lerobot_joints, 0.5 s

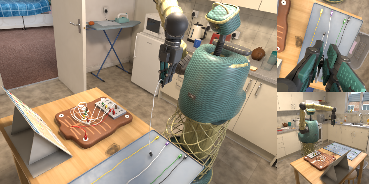R joints 153 12 53 94 -28 -80 47, 616 70 471, -4 0 -100, -11 99 0, 11. Torso joints 513. Base. Camera 1241 535 846, -61 -60 -51, -75 65 12
{"j1.pos": 152.5, "j2.pos": 12.2, "j3.pos": 52.5, "j4.pos": 94.5, "j5.pos": -27.7, "j6.pos": -79.7, "j7.pos": 47.4, "grip.pos": 10, "t1.pos": 513.2, "forward.pos": 0.0, "left.pos": 0.0, "turn_left.pos": 0.0}

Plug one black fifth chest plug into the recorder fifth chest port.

{"j1.pos": 155.3, "j2.pos": 11.6, "j3.pos": 53.5, "j4.pos": 97.1, "j5.pos": -26.6, "j6.pos": -78.0, "j7.pos": 49.5, "grip.pos": 0, "t1.pos": 513.2, "forward.pos": 0.0, "left.pos": 0.0, "turn_left.pos": 0.0}
